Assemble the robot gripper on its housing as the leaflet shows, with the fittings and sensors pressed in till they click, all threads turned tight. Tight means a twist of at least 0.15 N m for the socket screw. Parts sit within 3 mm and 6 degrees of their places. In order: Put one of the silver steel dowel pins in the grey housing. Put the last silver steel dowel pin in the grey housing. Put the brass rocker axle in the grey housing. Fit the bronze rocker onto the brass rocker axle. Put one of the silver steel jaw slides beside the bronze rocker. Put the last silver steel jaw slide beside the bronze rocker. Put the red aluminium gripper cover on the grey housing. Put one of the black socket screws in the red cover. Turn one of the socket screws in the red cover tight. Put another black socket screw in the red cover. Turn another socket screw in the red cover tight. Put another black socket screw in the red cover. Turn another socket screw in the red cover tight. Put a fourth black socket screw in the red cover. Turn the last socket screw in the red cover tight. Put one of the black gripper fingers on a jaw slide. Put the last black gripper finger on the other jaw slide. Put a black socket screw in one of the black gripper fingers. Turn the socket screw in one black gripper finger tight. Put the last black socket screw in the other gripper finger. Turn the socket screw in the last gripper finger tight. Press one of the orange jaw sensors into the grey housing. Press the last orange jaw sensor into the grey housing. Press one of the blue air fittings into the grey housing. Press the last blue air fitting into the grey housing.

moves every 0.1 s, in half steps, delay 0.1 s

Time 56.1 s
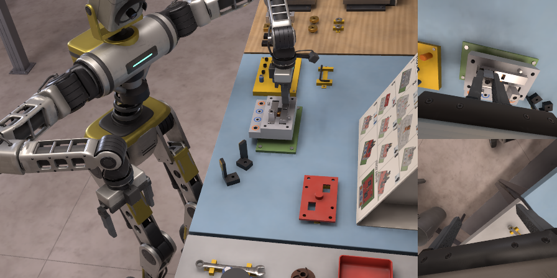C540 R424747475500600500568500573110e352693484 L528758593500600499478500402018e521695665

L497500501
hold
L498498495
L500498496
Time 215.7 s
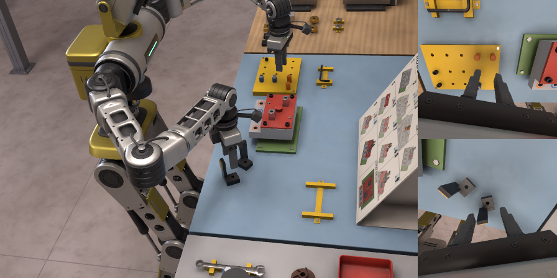C540 R483762535500600500531500405050e439706478 L529759643500600500463500407028e486701704

L504524617500470500500
L503524613502468501500
L503530597502474501500
L503538573500482500500
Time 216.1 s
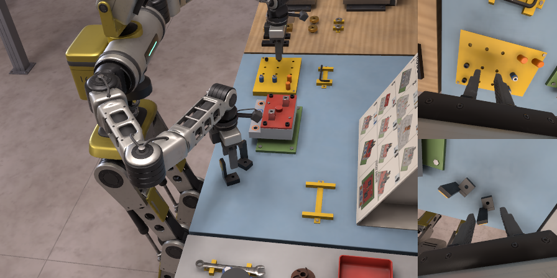C540 R483762535500600500531500405050e439706478 L530764668500600500485500401028e474703715

L502536540500490500500e484500513
L501528513
hold
hold
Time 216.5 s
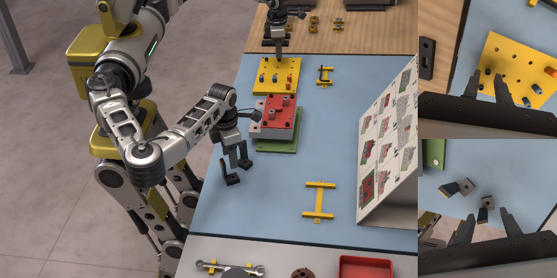C540 R483762535500600500531500405050e439705478 L530771675500600500491500400028e472704716

hold
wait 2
L501500498
hold
L501500498500498500500
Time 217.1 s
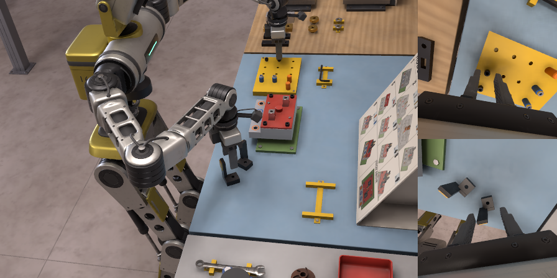C540 R483762535500600500531500405050e439706478 L530771675500600500491500400028e472704716

hold
hold
hold
R503520499
R503544497
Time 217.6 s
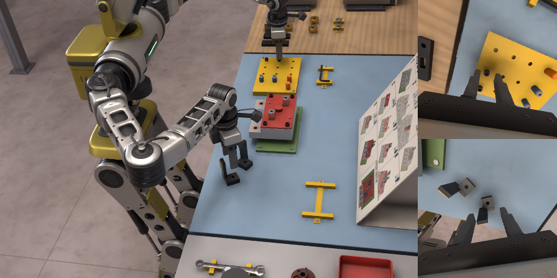C540 R483762535500600500531500405050e440706478 L530771675500600500492500400028e472704716

R503560499
R500566500
R500562500
R500550500
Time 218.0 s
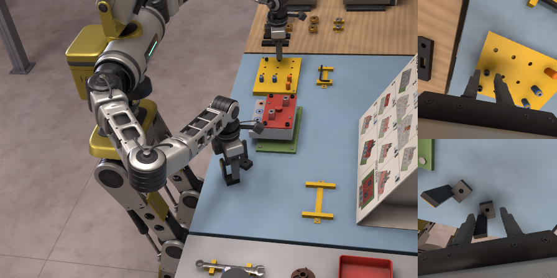C540 R484775535500600500531500405050e440712478 L530771675500600500492500400028e472704716

R500528500
R500510500
hold
hold
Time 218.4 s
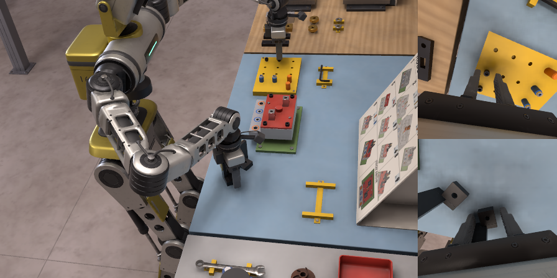C540 R484780535500600500531500405050e440713479 L530771675500600500492500400028e472704716

R500500500500500500460
R500500500500500500460
R500500500500500500460
R500500500500500500490
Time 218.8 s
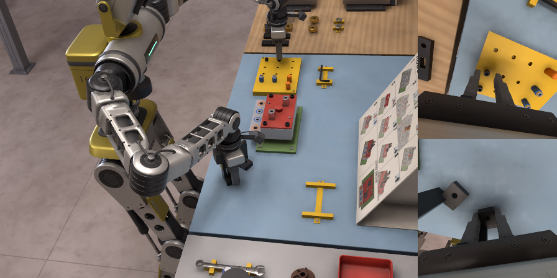C540 R484780535500600500531500405029e440713479 L530771675500600500492500400028e472704716

R500500500500500500490
R500500500500500500490
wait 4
R500480500
R502456501
R508428508500496500500
R516408522500488500500
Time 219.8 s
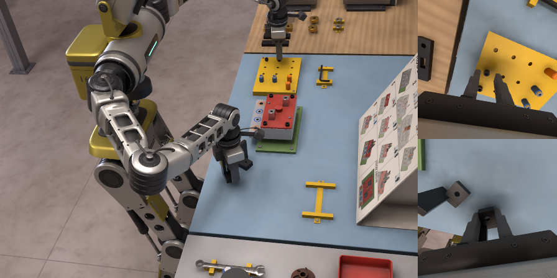C540 R484774535500600500531500405029e440710478 L530771675500600500492500400028e472704716

R534410547500476500500e557458529
R550424570500466500500
R564446584499458502500
R569464593500452500500
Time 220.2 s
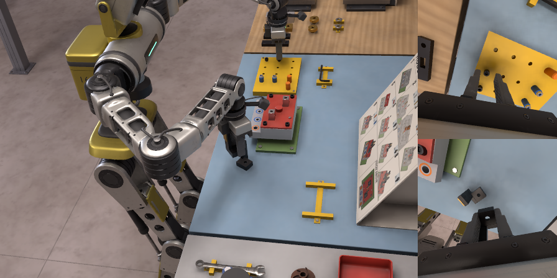C540 R493756546500600500549500413029e456703488 L530771675500600500492500400028e472704716

R571474596501452498500
R571478596501452498500
R571482596500450500500
R573486597501450498500
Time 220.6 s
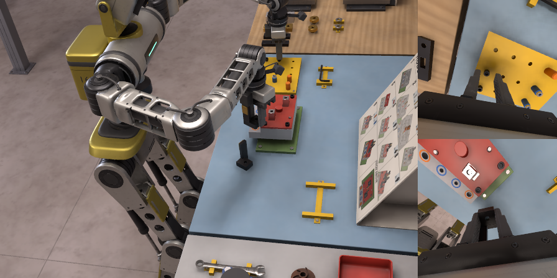C540 R508751567499600499577500437029e473701509 L530771675500600500492500400028e472704716

R573488597503450499500
R572492595501452498500
R561506581501458498500
R547520562501468498500
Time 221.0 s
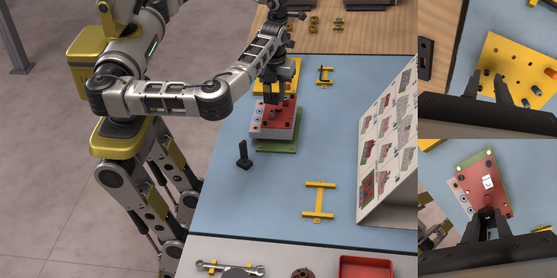C540 R523748588499600500595501468029e481699532 L530771675500600500492500400028e472704716

R528526532502482496500
R513526510
R503516499
R501506498
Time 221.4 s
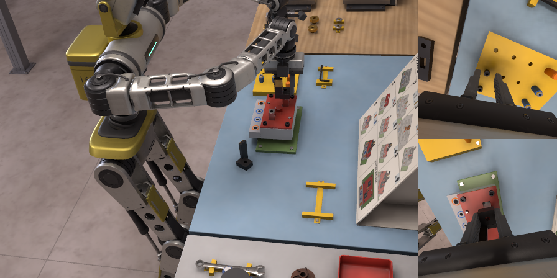C540 R528753594500600500598500479029e482702538 L530771675500600500492500400028e472704716

hold
hold
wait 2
R501504498
R501510498499502502500
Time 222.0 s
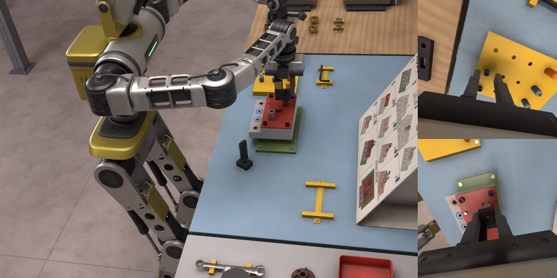C540 R528754594500600500598500479029e482702538 L530771675500600500492500400028e472704716

R501512498
R498510499500500500500
R498506499
hold
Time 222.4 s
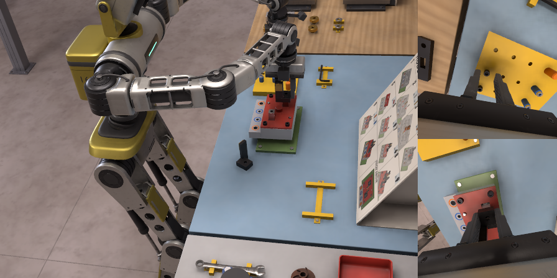C540 R528755594500600500598500479029e482703538 L530771675500600500492500400028e472704716

hold
R501504498
R499502497
R501502498
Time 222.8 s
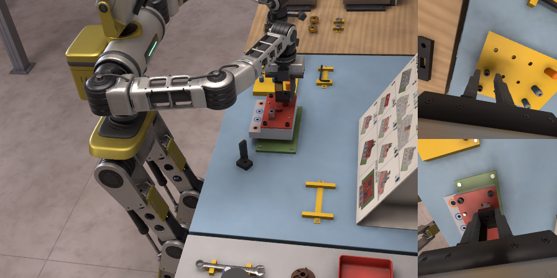C540 R528755594500600500598500479029e482703538 L530771675500600500492500400028e472704716

L500500500
R502502501
hold
R501500503
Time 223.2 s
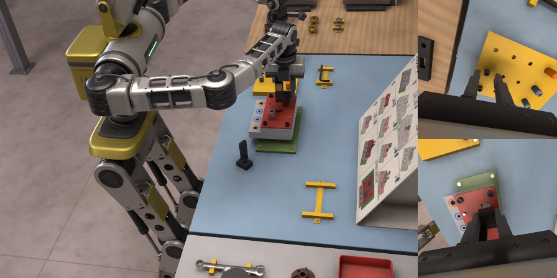C540 R528755593500600500598500479029e482703538 L530771675500600500492500400028e472704716

R498500504
hold
R498502499
hold
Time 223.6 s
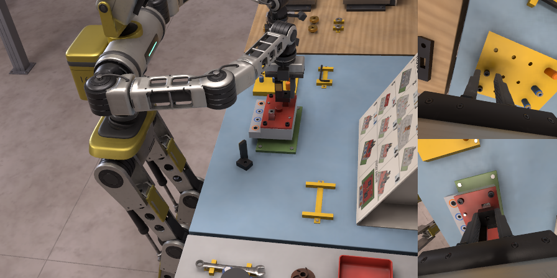C540 R528755594500600500598500479029e482703538 L530771675500600500492500400028e472704716

R499500497
R499498497
R501498498
R503502499
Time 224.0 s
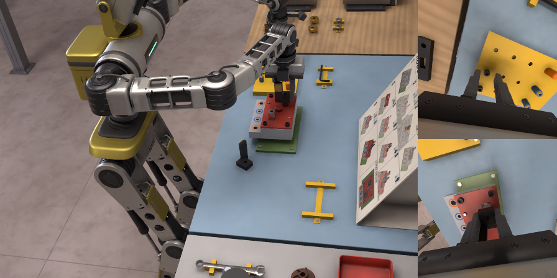C540 R528755593500600500598500479029e482703538 L530771675500600500492500400028e472704716

R502504501
hold
hold
hold
R500506500
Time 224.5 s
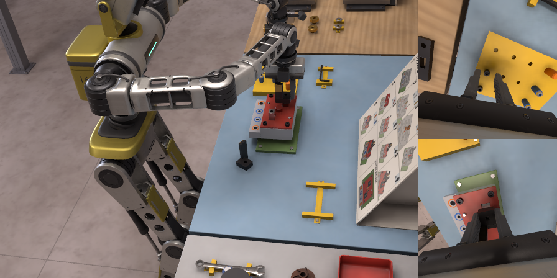C540 R528756593500600500598500479029e482703538 L530771675500600500492500400028e472704716

R500512500
hold
R500502500500500500511
R500500500
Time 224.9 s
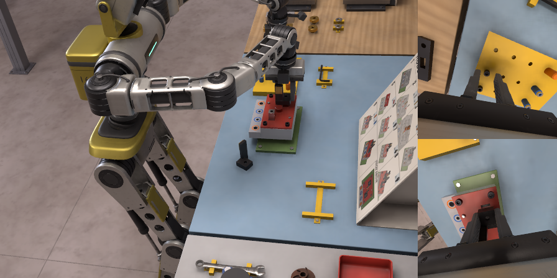C540 R528758593500600500598500479031e482704538 L530771675500600500492500400028e472704716

hold
hold
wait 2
R500480500
R500456500
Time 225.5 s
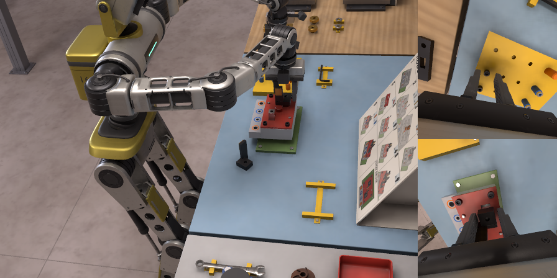C540 R528756593500600500598500479040e482703538 L530771675500600500492500400028e472704716

R500422500
R500398500
R495384496500496500500
R487394485500490500510
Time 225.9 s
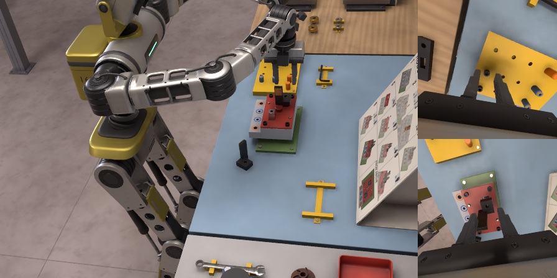C540 R528736593500600500598500480040e481692539 L530771675500600500492500400028e472704716

R465454454500470500500
R444520423500452500500
R433554408499444502500
R429560408499442502500
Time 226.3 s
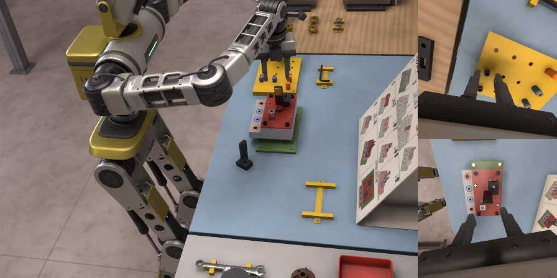C540 R517734579501600500600499510050e477693520 L530771675500600500492500400028e472704716

R427560412499440502500
R430560411499440502500
R431562409499440502500
R431562413499442502500
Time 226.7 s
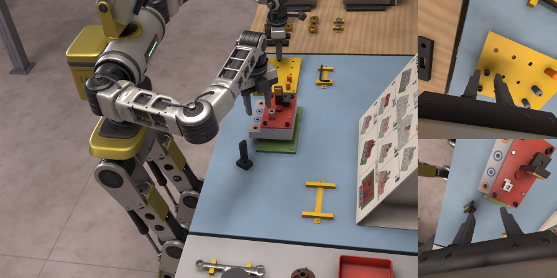C540 R502747560501600500586499552050e466701498 L530771675500600500492500400028e472704716

R442562427499452502500
R456560446499466502500
R476548470499480502500
R491532490
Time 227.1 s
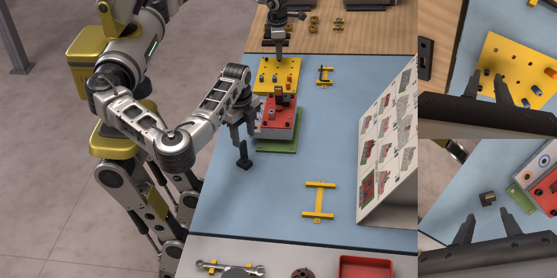C540 R493759548500600500568500573050e454708487 L530771675500600500492500400028e472704716

R498516499
hold
hold
R502522501
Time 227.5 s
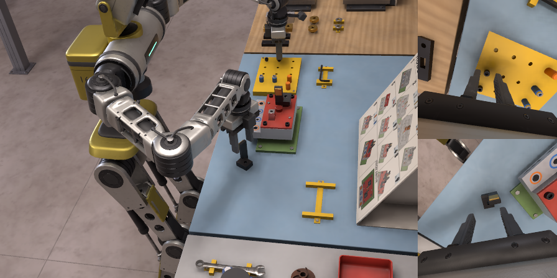C540 R493761548500600500568500573050e454709487 L530771675500600500492500400028e472704716

R503546503
R501562503
R502568501
R500564500
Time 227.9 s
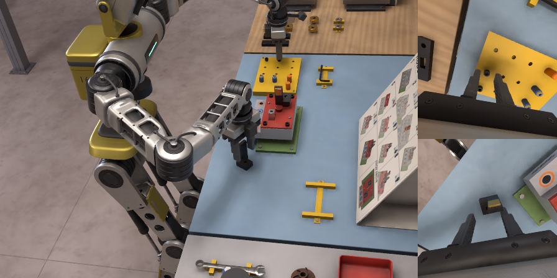C540 R493773549500600500568500573050e454714488 L530771675500600500492500400028e472704716

R500552500
R500530500
hold
hold
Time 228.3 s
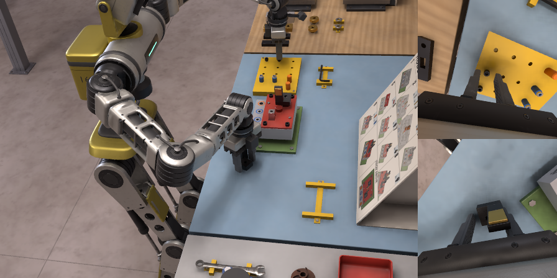C540 R493780549500600500568500573050e454718488 L530771675500600500492500400028e472704716

R500500500500500500460
R500500500500500500460
R500500500500500500460
R500500500500500500490
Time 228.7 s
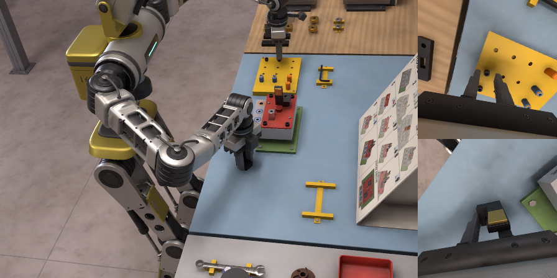C540 R493780549500600500568500573029e454718488 L530771675500600500492500400028e472704716

R500500500500500500490
R500500500500500500490
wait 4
R500480500
R501458503500502500500e505472498
R510430511500512500500e515460505
R518410523500524500500e526462516
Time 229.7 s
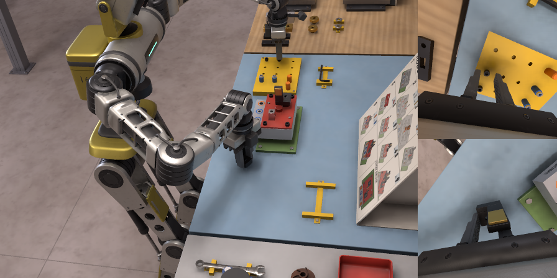C540 R493774549500600500569500572029e455713488 L530771675500600500492500400028e472704716

R534402543500542500500e545462537
R544406559500556500500
R548410565500562500500
R548412565500564500500
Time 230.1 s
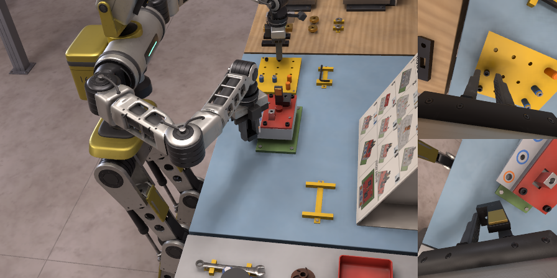C540 R501754559500600500589500545029e466704499 L530771675500600500492500400028e472704716

R548410565500564500500
R548412565500562500500
R547428562501560498500e530436572
R543452556501554498500e519440563
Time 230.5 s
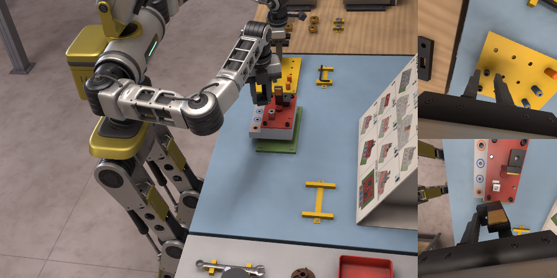C540 R511735573499600500600501499029e475692515 L530771675500600500492500400028e472704716

R527500533501534498500e511480535
R508544512
R500566500
R501566498
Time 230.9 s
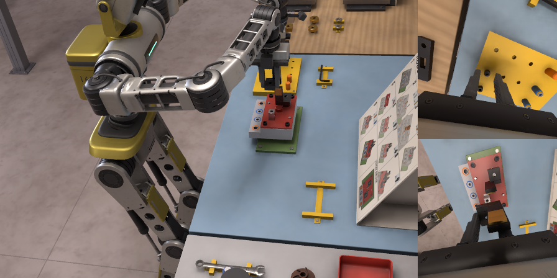C540 R516737579500600500598500478029e477693519 L530771675500600500492500400028e472704716

R501564498
R500560500
R500548500
R500530500
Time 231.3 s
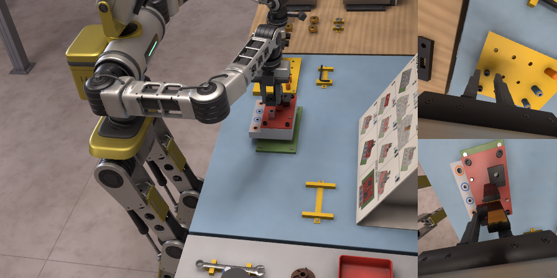C540 R516751579500600500598500479029e477699518 L530771675500600500492500400028e472704716

R500514500
hold
hold
hold
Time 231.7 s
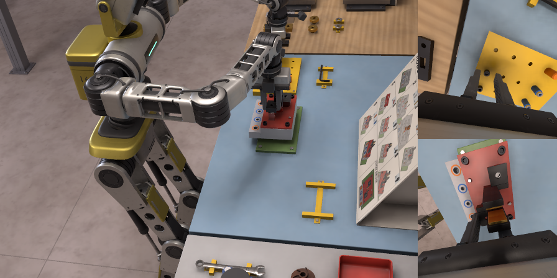C540 R516754579500600500598500479029e477700518 L530771675500600500492500400028e472704716

R500504500
R498508499
R498512499
R500510500
hold
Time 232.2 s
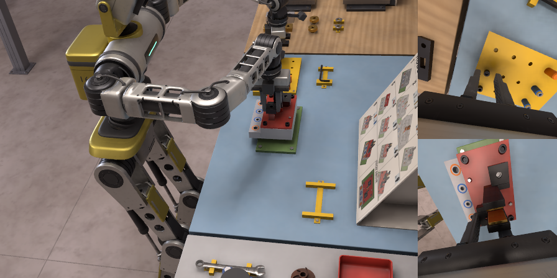C540 R516756579500600500598500479029e477701518 L530771675500600500492500400028e472704716

R500502500
hold
R500500500
hold
R500506500
R500510500
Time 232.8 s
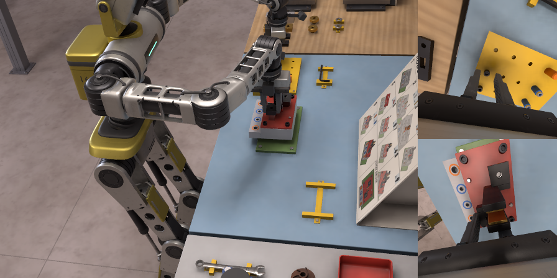C540 R516756579500600500598500479029e477702518 L530771675500600500492500400028e472704716

R500508500
R500504500500500500511
hold
hold
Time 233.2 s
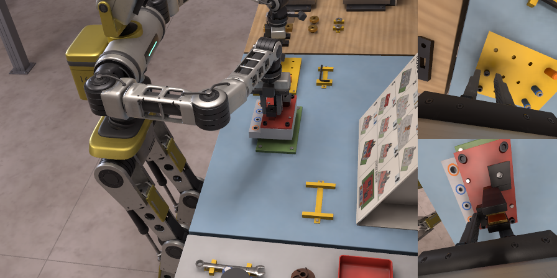C540 R516758579500600500598500479040e477702518 L530771675500600500492500400028e472704716

hold
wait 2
R500480500 L504516500
R500456500 L509528500
R500424500 L506522501
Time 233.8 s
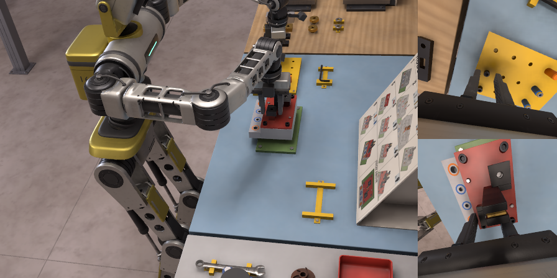C540 R516755579500600500598500479040e477700518 L531773675500600500492500400028e473705715

R500398500 L502508501
R498384495
R493392482
R477436442
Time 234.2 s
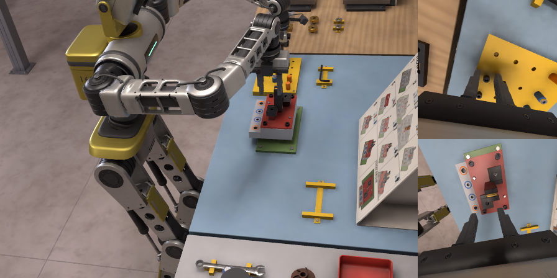C540 R516733578500600500598500479040e476689518 L531775675500600500492500400028e474705715

R461482404
R454508386
R454514386
R454514386
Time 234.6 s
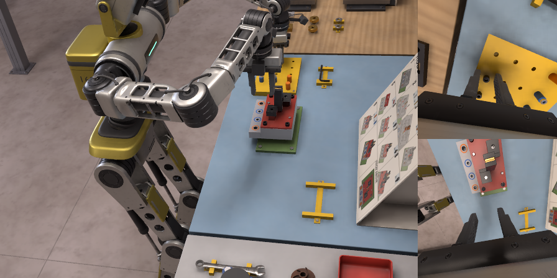C540 R507729558501600500598499479040e464690498 L531775675500600500492500400028e474705715

R452514385
R452516385
R454516386
R455514389
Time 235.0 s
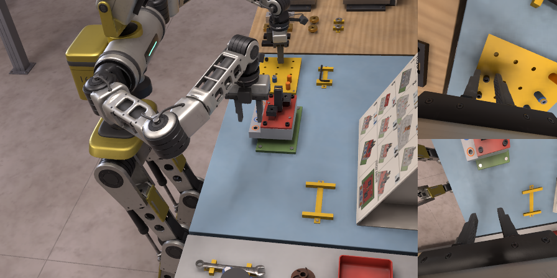C540 R497732533501600500598500479040e446695481 L531775675500600500492500400028e474705715

R458512397e409510454
R468508423
R478506449 L500500500500500500472
R489504476
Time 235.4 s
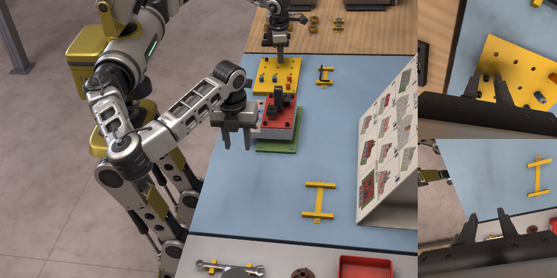C540 R489734514500600500598500479040e430697474 L531775675500600500492500400026e474705715

hold
hold
R502500501
hold
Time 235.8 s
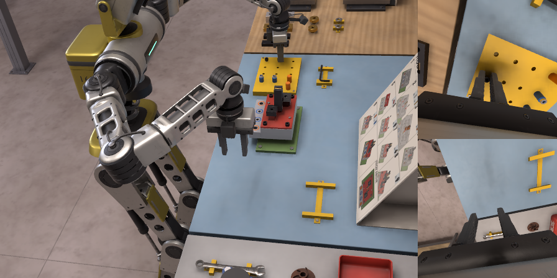C540 R488734512500600500598500479040e430697474 L531775675500600500492500400012e474705715

hold
hold
L500482500
L499462493500496500500
